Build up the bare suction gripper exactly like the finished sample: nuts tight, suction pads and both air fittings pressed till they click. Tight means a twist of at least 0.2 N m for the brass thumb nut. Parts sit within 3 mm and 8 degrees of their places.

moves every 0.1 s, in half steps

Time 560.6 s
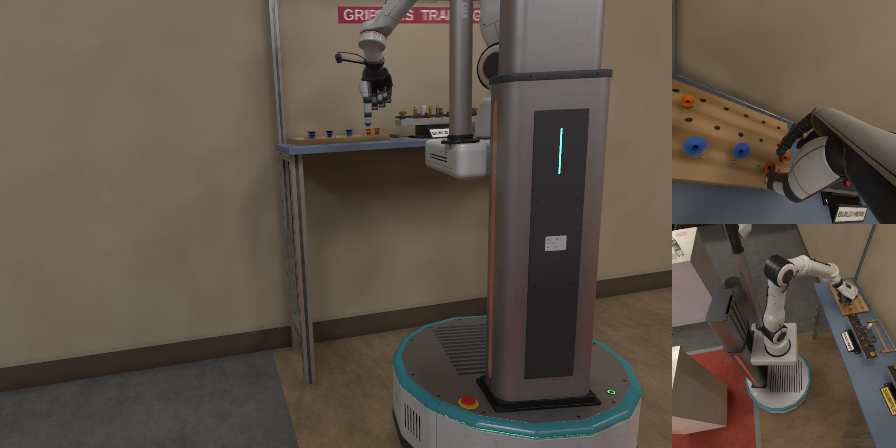C512 R529502689501600505510495599016t531538677i530593678m508557591r486554584l470553577e595386590

R503506499499500502500
hold
hold
hold
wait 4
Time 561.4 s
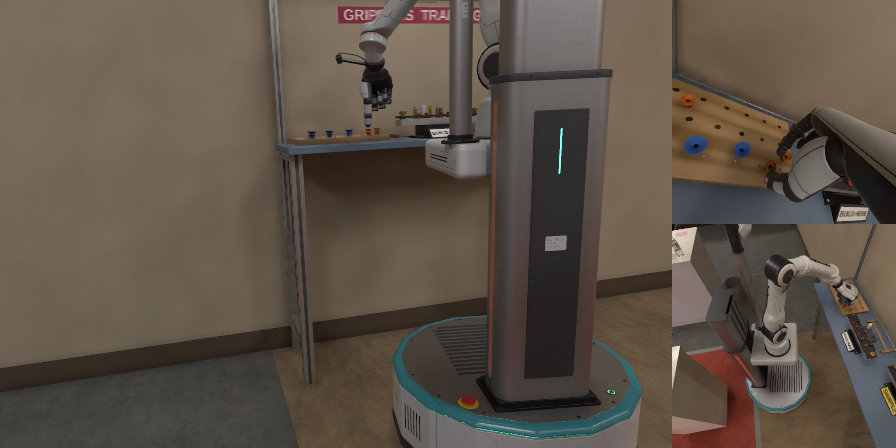C512 R528502689501600505510495599016t531538677i530593678m508557591r486554584l470553577e594386591

R502510501
R504524502
R504528502
R503524499
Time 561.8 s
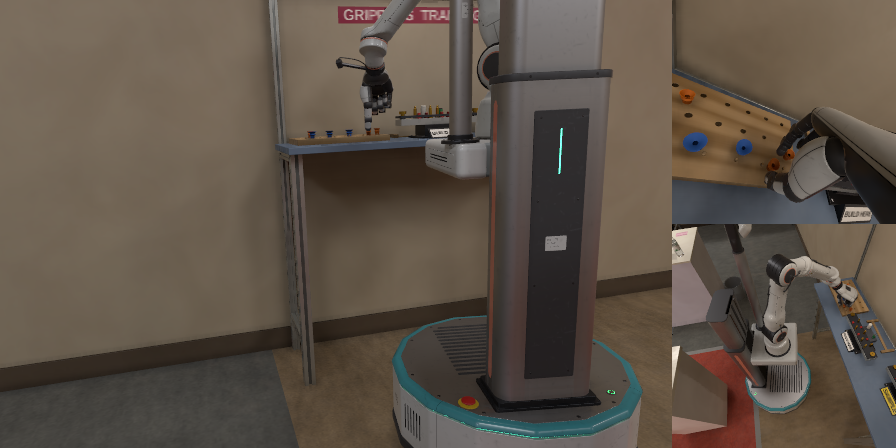C512 R529506689501600505510495599016t531538677i530593678m508557591r486554584l470553577e593387593

R502516496
hold
R503498499
hold
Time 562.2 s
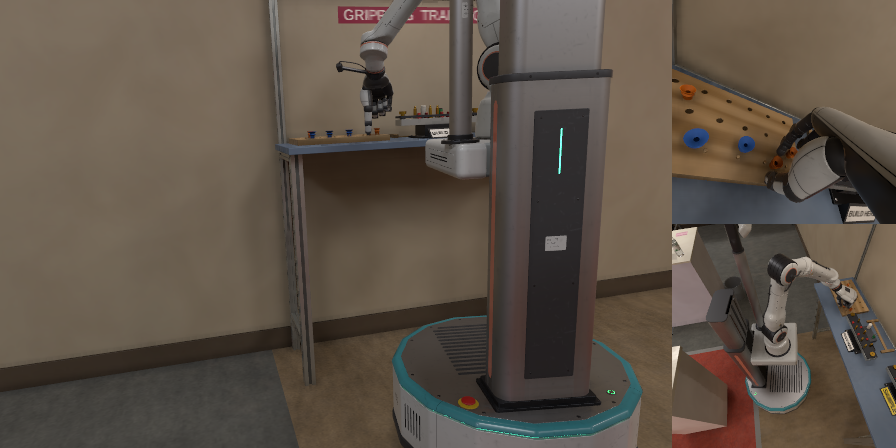C512 R529508689501600505510495599016t531538677i530593678m508557591r486554584l470553577e592387593

Rt500510500i500493500
Rt500513500
Ri500493500
Ri500493500
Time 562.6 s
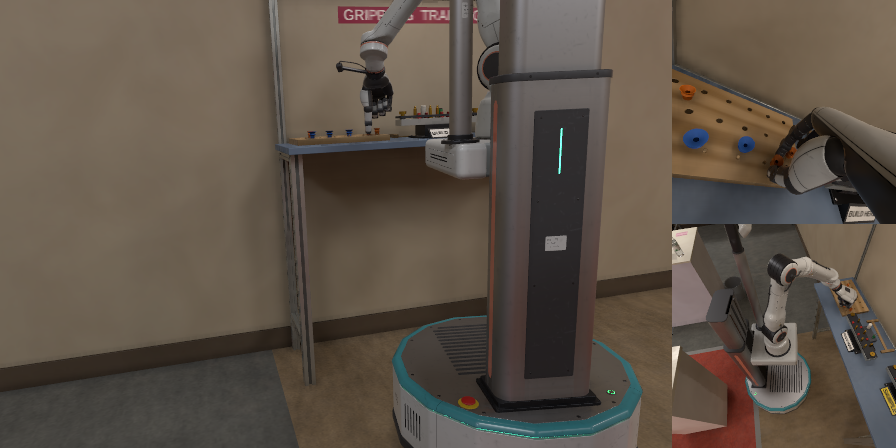C512 R529508689500600505510495599001t531549678i530587678m508557591r486554584l470553577e592387593

Rt499503500i500493500
Rt499504499i501492500
Rt499507498i501492500
Rt500509496
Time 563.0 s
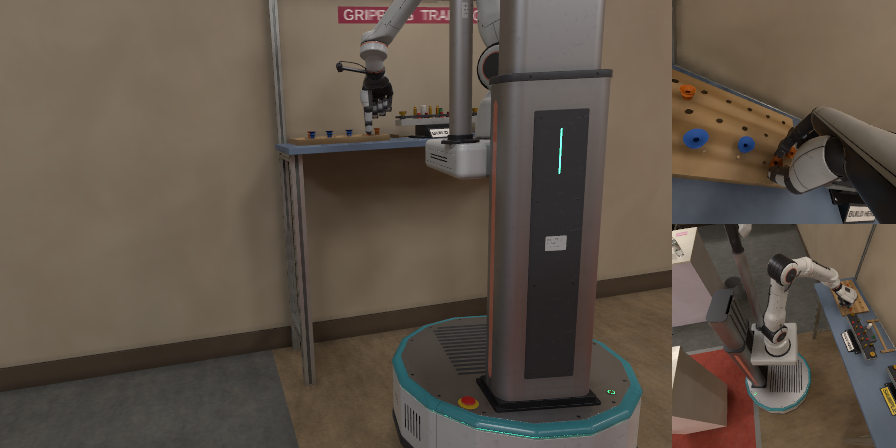C512 R529508689501600505510495599001t529549678i532584680m508557591r486554584l470553577e592387593

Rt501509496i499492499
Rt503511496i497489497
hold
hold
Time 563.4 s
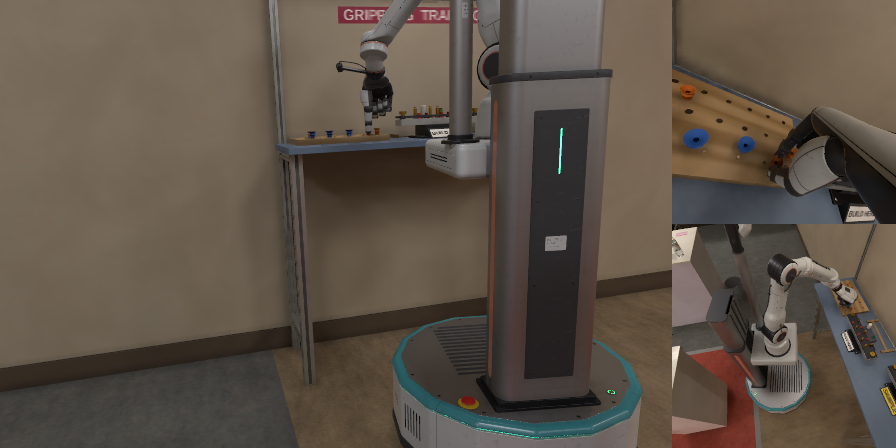C512 R529508689501600505510495599000t531549677i530584680m508557591r486554584l470553577e592387593

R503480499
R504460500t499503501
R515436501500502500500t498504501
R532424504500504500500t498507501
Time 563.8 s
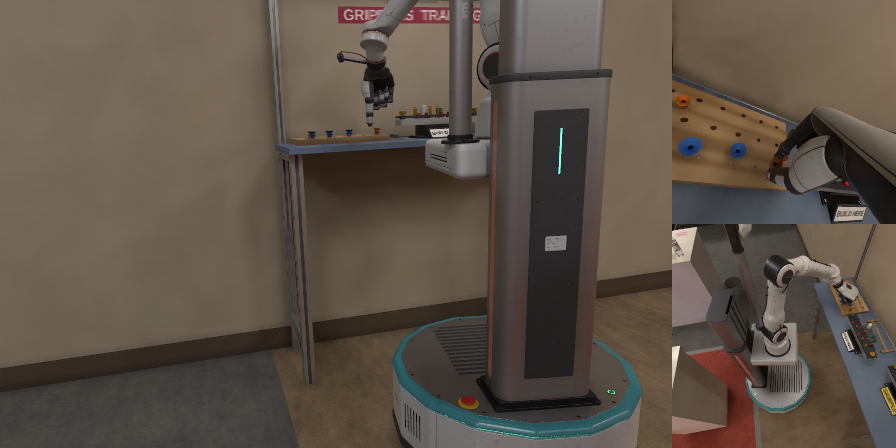C512 R531499689501600505511495599002t529546679i530581680m508557591r486554584l470553577e595386590

R554424509500506500500t499512498
R576438511500508500500t503516496
R593454513500510500500t503518493
R599468514500512500500
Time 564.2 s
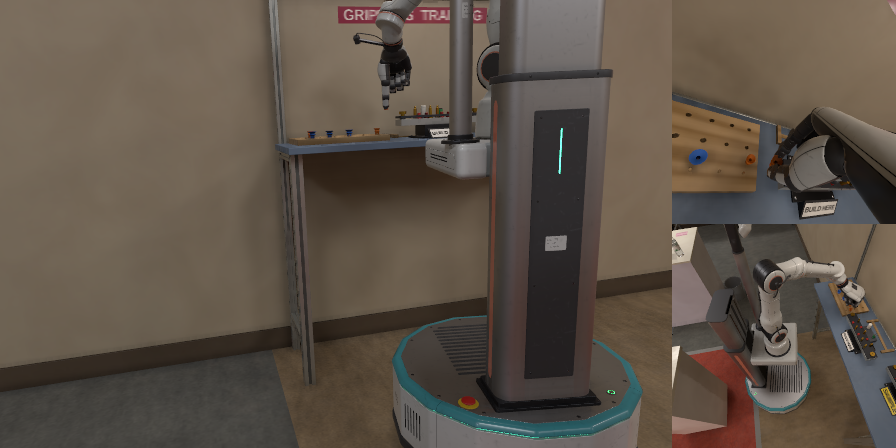C512 R548486692500600506517495598000t530550678i530584681m508557591r486554584l470553577e605384581

R601478515499512497500
R602480516499512497500
R602482516501512498500
R602480516501512498500
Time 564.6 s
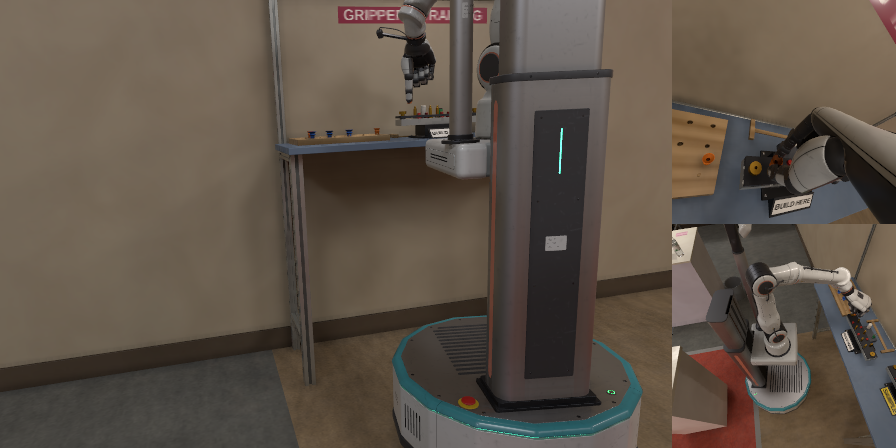C512 R569482696500600505526495597000t530550677i530585681m508557591r486554584l470553577e610384575

R603480514501512498500
R602482516501512498500
R601482515501512498500
R602482516499512497500
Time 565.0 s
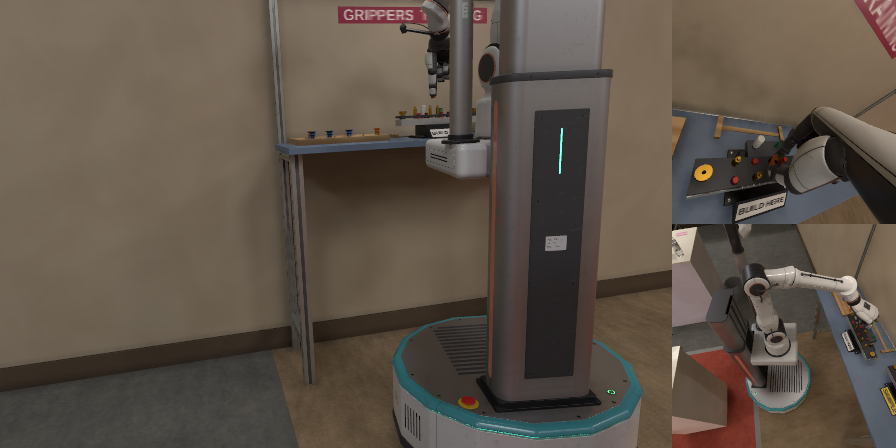C512 R591479700500600505534495594000t530550677i530585681m508557591r486554584l470553577e611384569

R604482517502512496500
R602488516502512496500
R596504515501512498500
R586520514499512497500
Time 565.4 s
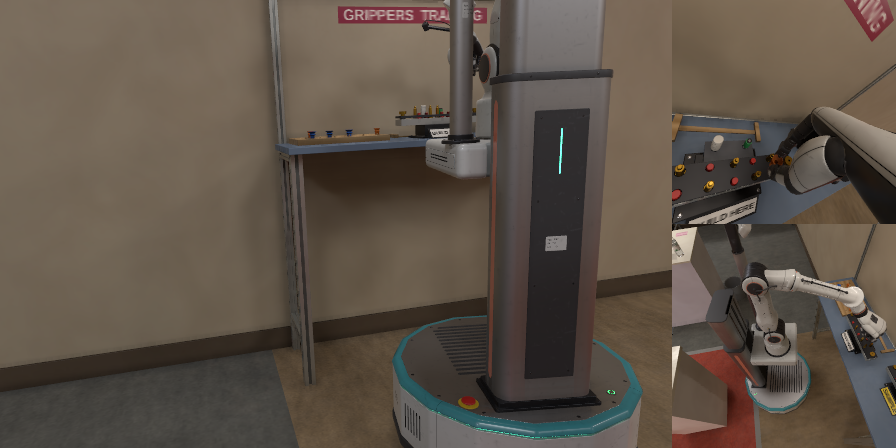C512 R612478704501600505541495591000t530550677i530585681m508557591r486554584l470553577e610384569

R554532509
R521532502
R505522498
hold
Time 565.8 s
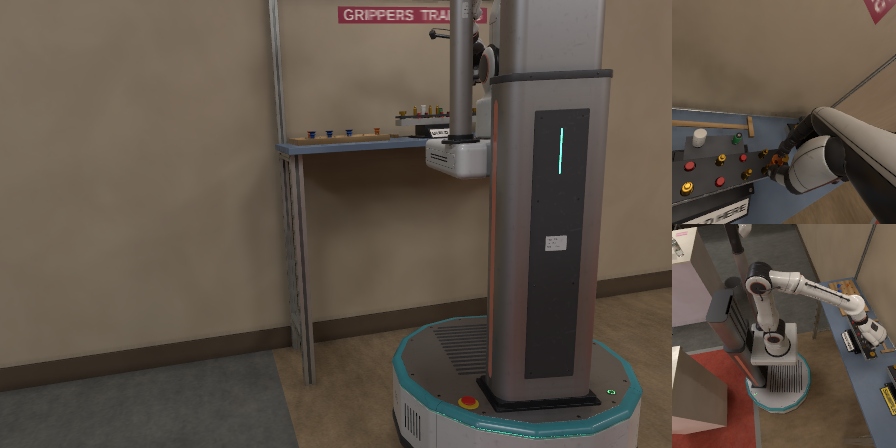C512 R617483705502600504543495590000t530550677i530585681m508557591r486554584l470553577e609384573

hold
R504504497508502506500
R507510495514500512500
R507508495511500508500
